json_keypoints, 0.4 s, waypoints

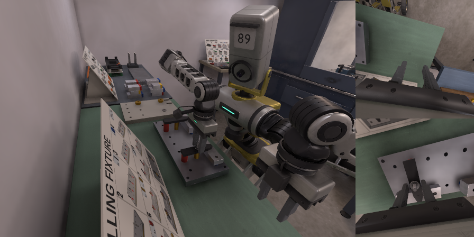R 317 87 58, 0 0 -100, -9 -100 0, 33. L 329 376 119, 0 0 -100, 8 100 0, 42. Base. Camera 632 474 449, -43 -75 -50, -88 47 6
{"right": {"points": [316.8, 86.3, 178.1, 319.4, 113.2, 58.2, 314.4, 60.2, 58.0]}, "left": {"points": [329.4, 376.2, 238.8, 331.8, 406.9, 118.8, 326.7, 345.6, 118.7]}, "base": [0.0, 0.0, 0.000]}

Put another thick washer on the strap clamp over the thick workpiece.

{"right": {"points": [316.8, 86.9, 199.1, 319.4, 113.2, 79.0, 314.4, 60.1, 79.1]}, "left": {"points": [329.0, 375.8, 238.8, 332.2, 406.8, 118.9, 326.4, 345.6, 118.7]}, "base": [0.1, 0.0, 0.000]}
